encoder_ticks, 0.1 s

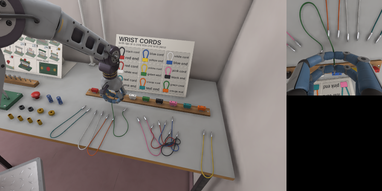R joints -33 27 104 1 46 -103, 774 300 68, 4 4 -100, -71 71 0, 0, tips 19 -6 131, 18 6 131, -18 9 130, -18 -9 130. Torso joints 300. Camera 601 -259 622, 38 63 -67, 87 -49 3
1675,2358,3236,2059,2567,877,0,19,-6,131,18,6,131,-18,9,130,-18,-9,130,300

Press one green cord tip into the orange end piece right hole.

1675,2345,3226,2058,2590,877,0,19,9,120,18,-17,113,-18,-13,114,-18,14,114,300
